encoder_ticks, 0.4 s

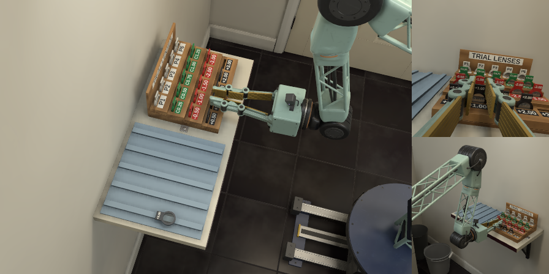R joints -1 65 134 1 -105 1, 861 4 55, 100 -1 -8, -1 -100 0, 22. Torso joints 170. Base. Camera 784 750 1146, 7 -48 -87, -97 -24 6
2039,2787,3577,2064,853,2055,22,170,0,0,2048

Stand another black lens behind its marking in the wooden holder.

2038,2784,3577,2064,874,2054,13,170,0,0,2048
